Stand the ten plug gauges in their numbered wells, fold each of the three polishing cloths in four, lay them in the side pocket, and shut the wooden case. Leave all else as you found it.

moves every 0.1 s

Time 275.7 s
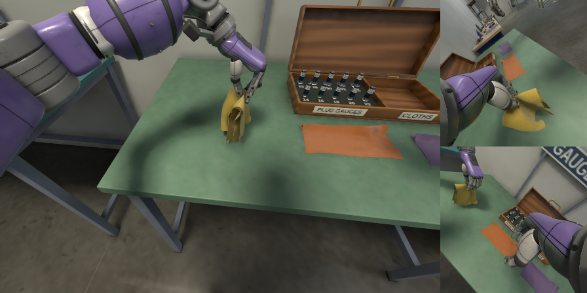C550 R590534301499600500482499598046t515516624i521578625m504578625r488577622e622519216 L511562343500600500400500507000t515460625i523449626m502453625r487453622e432527303 E509549

L501488500
L500491500
L500493500
L500496500
hold
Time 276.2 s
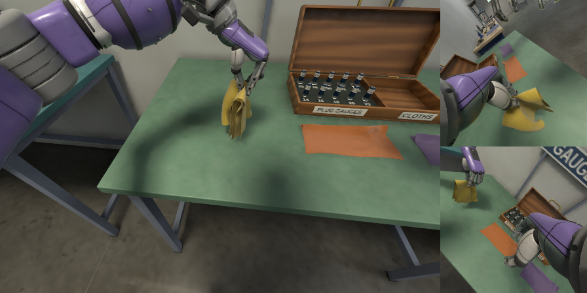C550 R590534301499600500482499598046t515516624i521578625m504578625r488577622e622519216 L511557343500600500400500507000t515460625i523449626m502453625r487453622e433525303 E509549

hold
hold
hold
hold
hold
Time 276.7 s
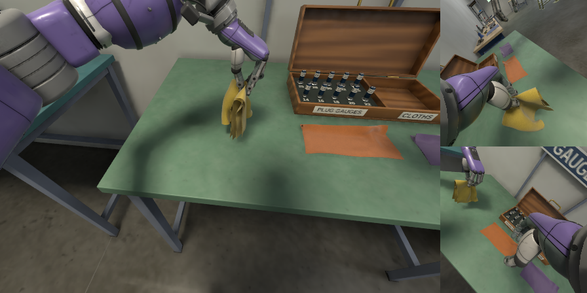C550 R590534301499600500482499598046t515516624i521578625m504578625r488577622e622519216 L511557343500600500400500507000t515460625i523449626m502453625r487453622e433525303 E509549

hold
hold
hold
hold
hold
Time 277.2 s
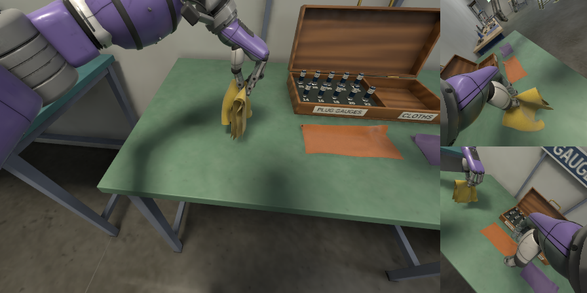C550 R590534301499600500482499598046t515516624i521578625m504578625r488577622e622519216 L511557343500600500400500507000t515460625i523449626m502453625r487453622e433525303 E509549

hold
hold
hold
hold
hold
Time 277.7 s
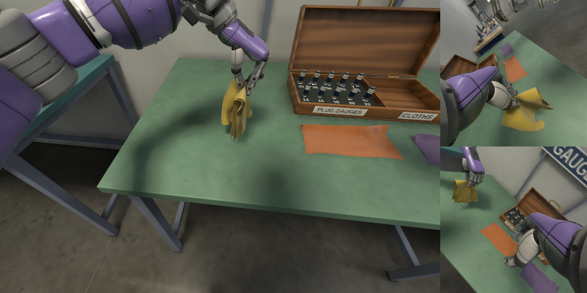C550 R590534301499600500482499598046t515516624i521578625m504578625r488577622e622519216 L511557343500600500400500507000t515460625i523449626m502453625r487453622e433525303 E509549

L500499500500498500500
L499498499499496499500
L498497499498494498500
L496497499497491498500
L495496499496488497500
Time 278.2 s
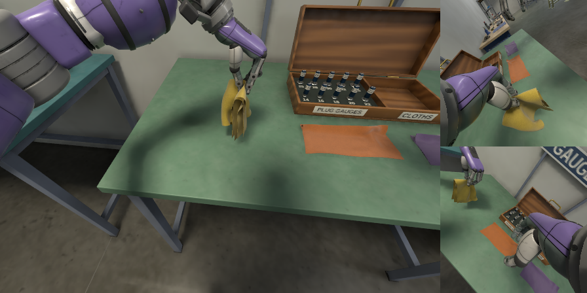C550 R590534301499600500482499598046t515516624i521578625m504578625r488577622e622519216 L510556343502600496400502496000t515460625i523449626m502453625r487453622e430525302 E509549

L495494499496486497500
L495493498495485496500e482495494
L495493498495484496500
L494494498495483496500
L495494498495483496500
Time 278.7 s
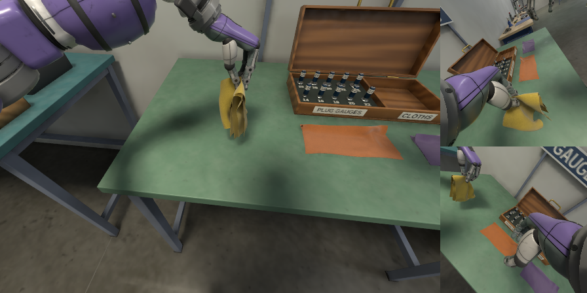C550 R590534301499600500482499598046t515516624i521578625m504578625r488577622e622519216 L508553342511599490405507470000t515460625i523449626m502453625r487453622e421524299 E509549

L495494498495484496500
L494494498495484496500
L494494497495484496500
L494494497495484497500
L494494498495484497500
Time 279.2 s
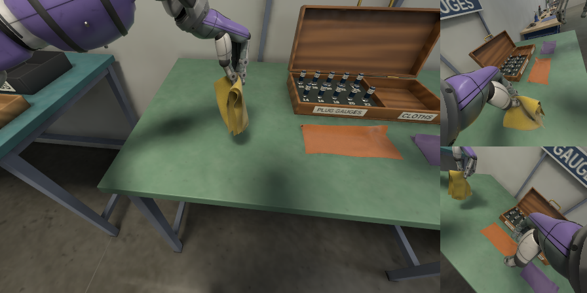C550 R590534301499600500482499598046t515516624i521578625m504578625r488577622e622519216 L505550340522597486421509439000t515460625i523449626m502453625r487453622e413522296 E509549

L495494498495484496500
L495494498495484496500e488491493
L494494497495484496500e488490493
R500500500 L494493497496484497500e489494493
L495493497496484497500e491496494
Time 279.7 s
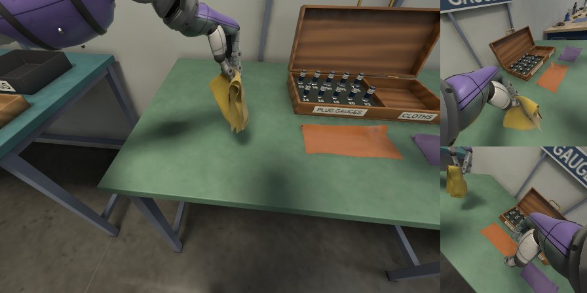C550 R590534301499600500482499598046t515516624i521578625m504578625r488577622e622519216 L503546339533593486443508418000t515460625i523449626m502453625r487453622e408519292 E509549

L495494498495483496500e493496495
L494494497495483496500e492495494
L494494497495484496500e494495495
L495495497495485497500e496494496
L495495497495486497500
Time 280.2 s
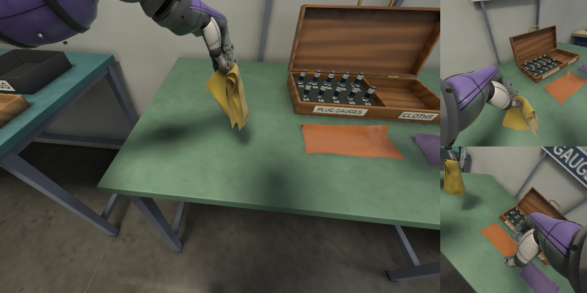C550 R590534301499600500482500598046t515516624i521578625m504578625r488577622e622519216 L500542337543590490470503405000t515460625i523449626m502453625r487453622e404516289 E509549

L496495498496488497500
L497496498497490498500
L498497499498493499500
L499499499499496500500
hold
